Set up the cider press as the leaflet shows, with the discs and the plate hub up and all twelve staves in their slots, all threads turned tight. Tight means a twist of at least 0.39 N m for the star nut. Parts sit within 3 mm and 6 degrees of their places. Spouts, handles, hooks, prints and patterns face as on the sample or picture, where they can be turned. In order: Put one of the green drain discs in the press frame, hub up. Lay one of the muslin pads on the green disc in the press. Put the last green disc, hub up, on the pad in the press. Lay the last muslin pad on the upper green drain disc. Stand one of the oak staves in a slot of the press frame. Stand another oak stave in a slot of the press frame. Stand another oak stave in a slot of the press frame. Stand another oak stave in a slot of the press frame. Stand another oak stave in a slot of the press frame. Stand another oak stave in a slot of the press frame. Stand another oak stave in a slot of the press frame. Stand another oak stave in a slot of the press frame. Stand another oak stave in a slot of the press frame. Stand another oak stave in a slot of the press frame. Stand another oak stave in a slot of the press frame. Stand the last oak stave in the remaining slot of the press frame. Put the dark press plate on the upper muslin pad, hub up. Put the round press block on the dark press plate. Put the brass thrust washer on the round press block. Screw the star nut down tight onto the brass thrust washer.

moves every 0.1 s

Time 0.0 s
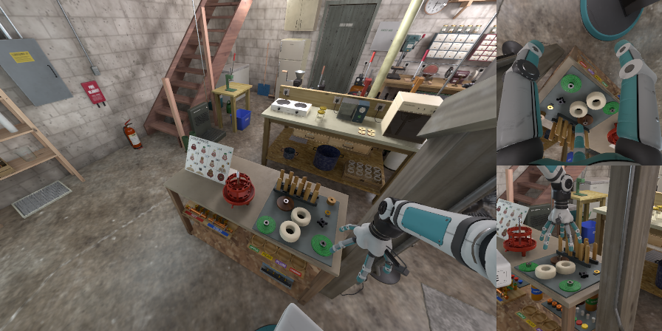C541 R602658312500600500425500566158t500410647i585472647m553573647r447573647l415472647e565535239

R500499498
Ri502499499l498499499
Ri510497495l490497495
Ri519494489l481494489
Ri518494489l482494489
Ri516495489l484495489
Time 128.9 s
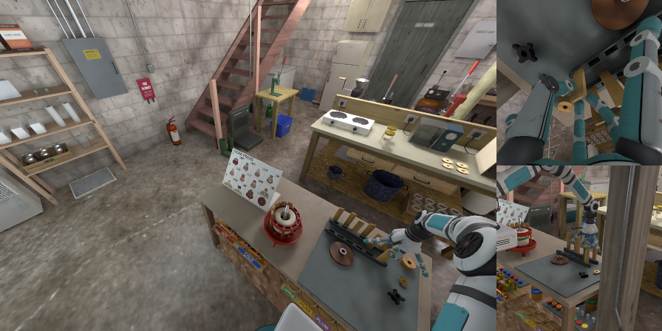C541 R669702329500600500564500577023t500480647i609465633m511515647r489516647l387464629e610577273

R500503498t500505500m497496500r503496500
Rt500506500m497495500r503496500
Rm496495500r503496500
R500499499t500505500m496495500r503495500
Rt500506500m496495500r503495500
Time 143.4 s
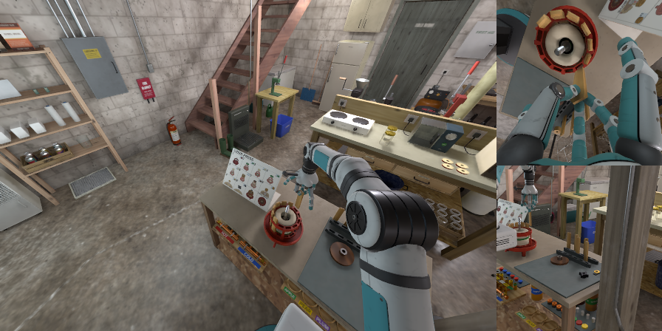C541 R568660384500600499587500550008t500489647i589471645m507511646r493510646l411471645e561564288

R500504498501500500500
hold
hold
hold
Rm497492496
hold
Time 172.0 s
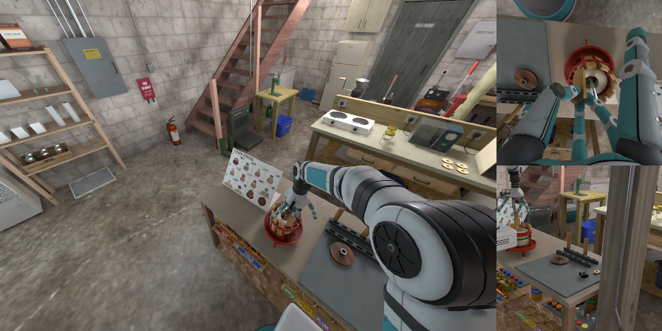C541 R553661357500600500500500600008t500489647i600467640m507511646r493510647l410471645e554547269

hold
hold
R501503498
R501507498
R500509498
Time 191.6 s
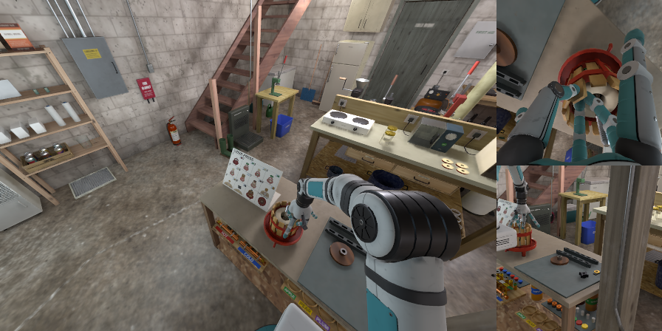C541 R561687360500600499450500587007t500488646i598468641m508509647r494509646l400467640e558558282

R500512498
R500511499
R500506499
hold
hold
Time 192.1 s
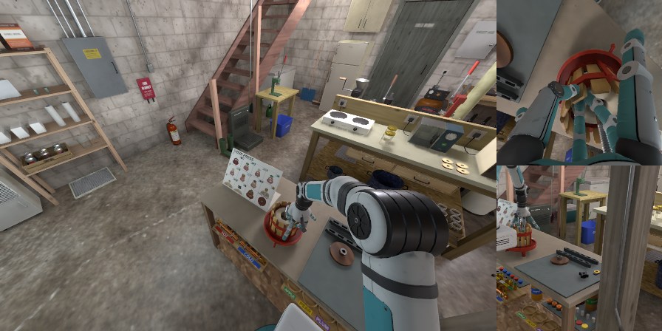C541 R561691360500600500450500587007t500488646i598468641m508509647r494509646l400467640e558560284

Rm496492495r503491495
hold
hold
R500499499500499500500t500506497m498496498r502496498
Rt500501500i501500500m501500500r501500500
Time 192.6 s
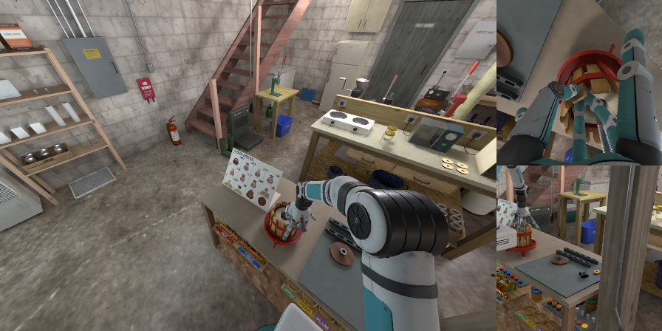C541 R561691360500600500450500586008t500487647i598468641m508509647r494509647l400467640e558560285

Rt500499500r500501500
R500498498m501500500
R500494498t500499499m500500499r499501499
R500489498t500499499i499500501m501501499
R501484499t500495499i500500501m503505499r496504499l499500499
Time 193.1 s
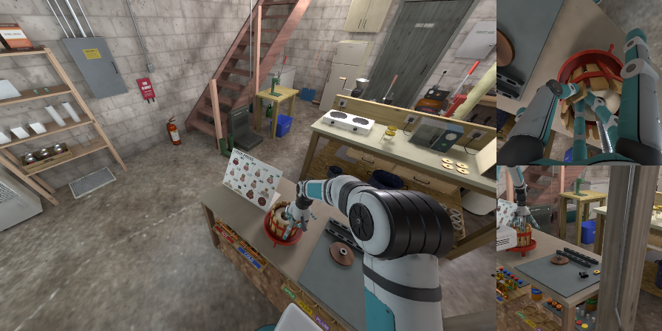C541 R561689360500600500449500586012t500485647i599468641m509510647r493511646l400467640e558559283

R501480499t500492500i507498495m505508500r494507500l494498495
R505476497500502500500t500490500m506510500r493509500l491497493
R511475495500503500500t500489501i512496491m506510501r492510501l491497493
R522482492500505500500t500489500i508497493m506510500r492510501l494498495
R532493489500507500500t500489500i507498494m507509500r492510501l496499496
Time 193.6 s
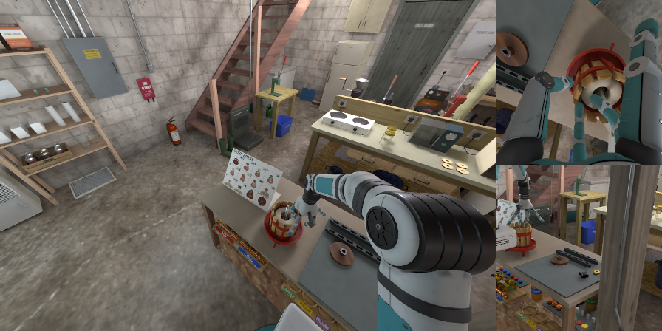C541 R568678358500600500455500589043t500470647i608465634m517524647r483523647l393465634e560553278

R543505486500510500500t500489500i504499497m507510500r493510500l495499496
R550513484500511500500t500490500i504499496m507509500r494509500l495498495
R552520483500512499500i503499497
R551524483500512499500t500497500l498499498
R550527483500512499500m501501500
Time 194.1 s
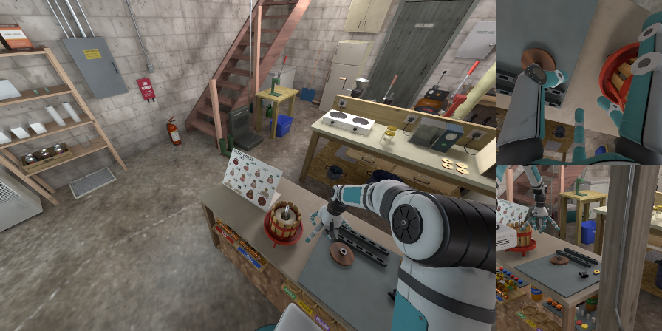C541 R595688350500600499475500597067t500459647i612464629m524533646r476533647l388463629e572555278

R550527483501511500500
R549529484501511500500
R548531484500511499500
R544535485500510499500
R539537487501509499500
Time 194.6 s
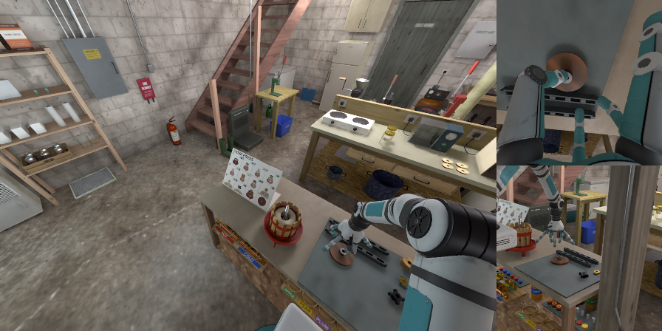C541 R618704342500600500493500600067t500458647i613464629m525534646r476534647l387463629e587565282

R528535491501506499500
R517530494500504499500
R507521497
R501512498
hold
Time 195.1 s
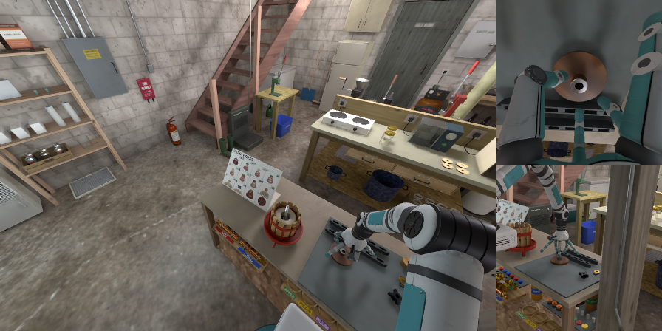C541 R626719340500600500500500600067t500458647i613464629m525534646r476534647l387463629e594575285

R500500498
hold
R500499499
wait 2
R500504498t500502500m499499500r501498500
R500510497t500505500m497496500r503495500
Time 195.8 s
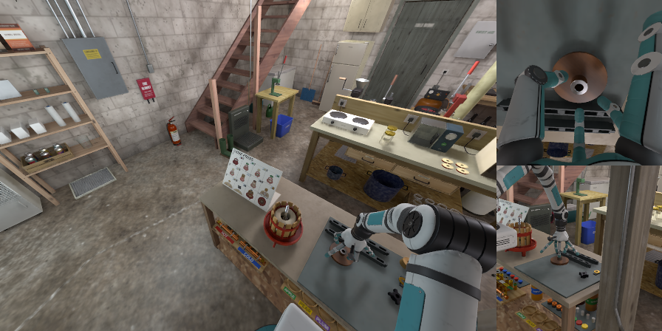C541 R626720340501600500500500600065t500459647i613464629m524533646r476533647l387463629e594576286

R500514497t500509500m495493500r505493500
R500513499t500511500m494491500r506491500
R500510499t500511500m493491500r507490500
R500506498t500511500m493490500r507490500
Rt500511500m493490500r507490500
